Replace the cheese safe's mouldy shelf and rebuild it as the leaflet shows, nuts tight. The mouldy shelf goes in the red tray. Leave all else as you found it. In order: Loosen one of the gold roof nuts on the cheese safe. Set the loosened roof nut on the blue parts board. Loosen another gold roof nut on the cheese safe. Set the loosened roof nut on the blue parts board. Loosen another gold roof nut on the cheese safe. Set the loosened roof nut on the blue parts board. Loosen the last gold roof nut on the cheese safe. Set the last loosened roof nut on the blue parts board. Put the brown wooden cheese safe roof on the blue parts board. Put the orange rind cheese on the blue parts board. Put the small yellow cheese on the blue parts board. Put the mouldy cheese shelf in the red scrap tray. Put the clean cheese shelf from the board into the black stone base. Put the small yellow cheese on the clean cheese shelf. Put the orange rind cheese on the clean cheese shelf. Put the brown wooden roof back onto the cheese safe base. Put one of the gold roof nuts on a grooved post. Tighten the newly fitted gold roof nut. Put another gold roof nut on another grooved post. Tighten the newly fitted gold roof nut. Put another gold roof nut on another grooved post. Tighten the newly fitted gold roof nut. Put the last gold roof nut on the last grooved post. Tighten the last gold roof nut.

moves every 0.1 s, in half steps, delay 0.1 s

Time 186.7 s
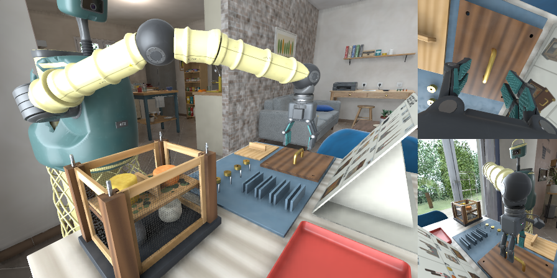C518 R580561422500600500575500434074e466478399

R422452444e438424420
R417462439e432430421
R417464439e430436427
R414464439e427440429
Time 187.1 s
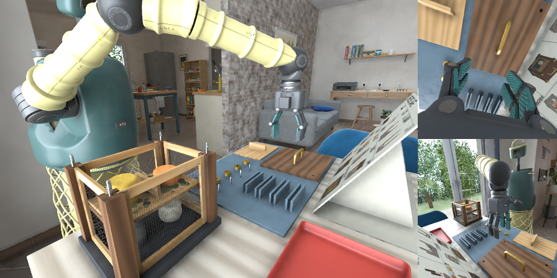C518 R563551410501600500575499434074e453461384

R413464437e425446433
R413466437e422450436
R414466439e422456441
R415464440e422460443
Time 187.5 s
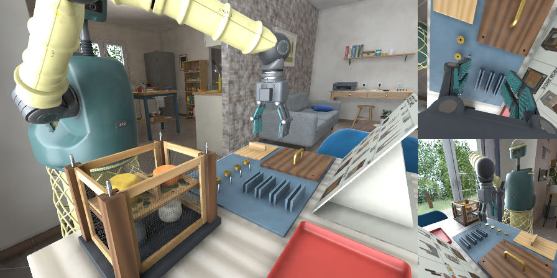C518 R542542395501600501575500434074e431446366

R414464439e418464445
R416466438e417468448
R414466439e414470450
R413466437e410474452
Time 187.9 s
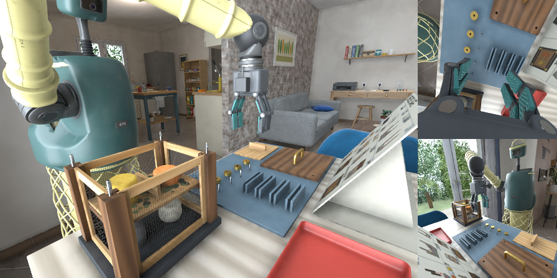C518 R523534382501600501575500434074e412438354

R413468437498500501500e410480455
R413474437e410486455
R413478437e410492455
R412486435
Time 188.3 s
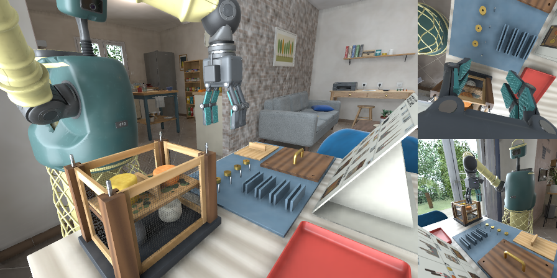C518 R504528369501600500575499434074e391434344

R409492434
R410496436
R412498435e408514460
R423500443e419518463
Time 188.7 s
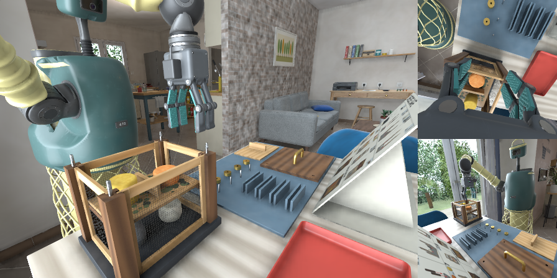C518 R485527355501600500575499434074e370435335

R437500455499500503500e437516474
R461500472
R484500488
hold
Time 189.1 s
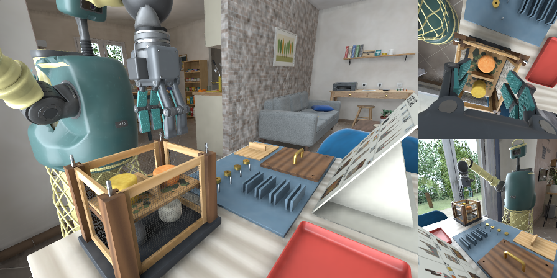C518 R475527348501600500575500434074e360438331

hold
hold
hold
R498522501
R497544499
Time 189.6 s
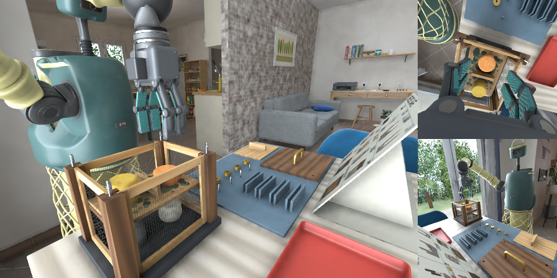C518 R475527348500600500575500434074e361438331

R499562498
R501572497e517524486
R500570500e519524485
R500562500e516520488
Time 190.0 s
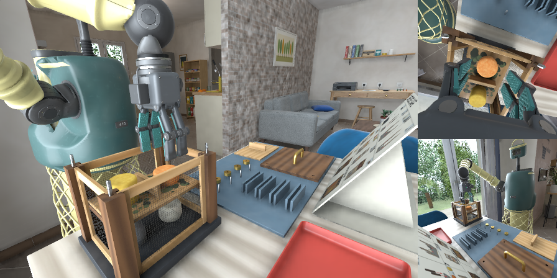C518 R475542348500600500575500434074e364442328

R501544502
R501532502
R501516502
R498506501
